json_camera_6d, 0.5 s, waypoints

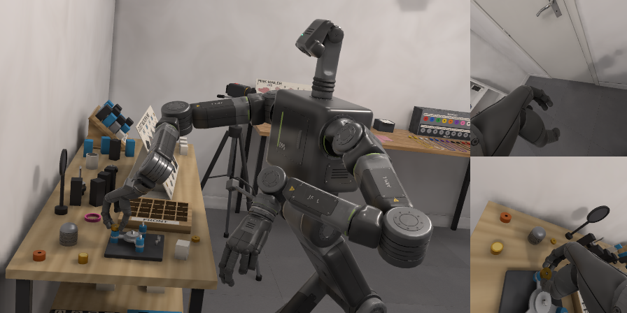R -342 197 1430, -14 95 27, -91 -23 34, 18, tips 14 29 124, 23 63 125, 6 62 125, -10 43 56, -22 41 51. L 0 264 1122, -14 95 27, 50 -17 85, 45, tips 15 -17 124, 24 -77 126, 7 -76 126, -10 -40 66, -22 -39 60. Base. Camera 690, 14 -95 -27
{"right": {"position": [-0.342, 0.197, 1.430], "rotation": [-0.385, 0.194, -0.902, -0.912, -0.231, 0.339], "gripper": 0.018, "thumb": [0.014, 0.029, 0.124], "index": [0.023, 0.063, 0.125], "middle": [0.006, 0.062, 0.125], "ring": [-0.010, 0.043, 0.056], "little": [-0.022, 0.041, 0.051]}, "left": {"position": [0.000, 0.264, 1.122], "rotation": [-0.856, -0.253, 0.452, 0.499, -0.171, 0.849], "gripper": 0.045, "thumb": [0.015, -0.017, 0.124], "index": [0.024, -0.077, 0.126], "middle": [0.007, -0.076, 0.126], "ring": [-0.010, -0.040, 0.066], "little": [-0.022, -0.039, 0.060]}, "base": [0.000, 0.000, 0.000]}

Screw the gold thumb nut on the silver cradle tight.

{"right": {"position": [-0.341, 0.197, 1.430], "rotation": [-0.923, -0.025, -0.384, -0.359, -0.303, 0.883], "gripper": 0.003, "thumb": [0.018, 0.048, 0.118], "index": [0.022, 0.053, 0.122], "middle": [0.006, 0.053, 0.121], "ring": [-0.010, 0.043, 0.056], "little": [-0.021, 0.041, 0.051]}, "left": {"position": [0.000, 0.264, 1.122], "rotation": [-0.856, -0.252, 0.452, 0.499, -0.171, 0.850], "gripper": 0.045, "thumb": [0.015, -0.017, 0.124], "index": [0.024, -0.076, 0.125], "middle": [0.007, -0.076, 0.125], "ring": [-0.010, -0.041, 0.066], "little": [-0.021, -0.039, 0.060]}, "base": [0.000, 0.000, 0.000]}
